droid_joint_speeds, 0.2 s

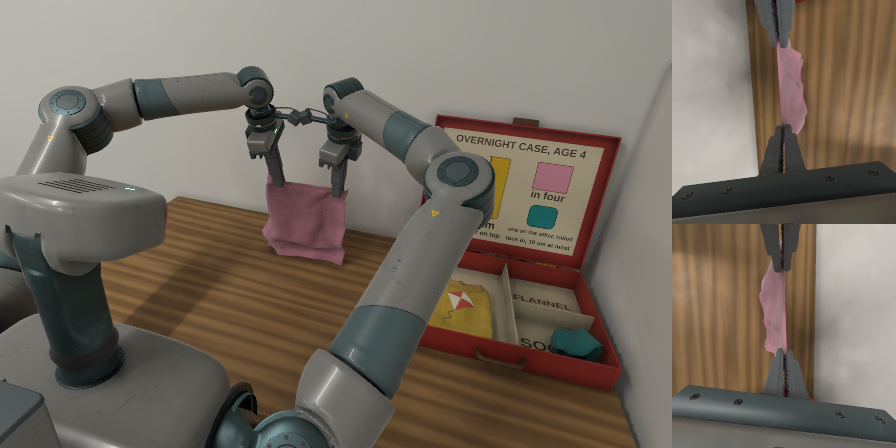R joints 124 22 -102 76 -72 83 -29, 726 -104 222, 33 9 -94, 93 -16 32, 4. L joints 126 16 -106 73 111 -80 -30, 725 51 222, 34 -8 -94, -94 -11 -33, 4. Torso joints 457. Base. Camera -207 -337 651, 85 21 -48, 27 -96 6

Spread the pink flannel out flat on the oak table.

[-0.02, 0.20, -0.07, 0.63, -0.19, -0.25, 0.41, 1.00, 0.01, 0.16, -0.10, 0.62, -0.20, 0.26, 0.43, 0.95, 0.004, 0.000, 0.000, 0.00]
